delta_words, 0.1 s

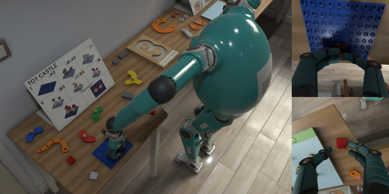R 547 1141 1584, 0 100 0, -81 0 -59, 41, tips 0 -30 146, 12 28 147, -12 28 147. L -122 1177 632, 0 100 0, 62 0 79, 5, tips 0 13 129, 12 -10 130, -12 -10 130. Base. Camera 1195, 0 77 64, 100 -1 0

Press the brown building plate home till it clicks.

R right 0 close 1t500500500i500500500m500500500 L down 8 open 1t500500501i500499500m500499500 B500500500
